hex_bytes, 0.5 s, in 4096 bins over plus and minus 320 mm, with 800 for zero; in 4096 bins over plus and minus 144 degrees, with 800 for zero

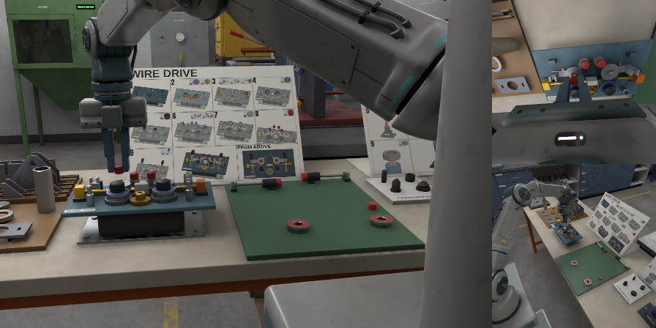R -235 240 869, 0 100 0, 99 0 13, 15. Base. Camera 358, 0 27 96, 100 1 0

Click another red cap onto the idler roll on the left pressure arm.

7F97FD81B800800800EDB800800800
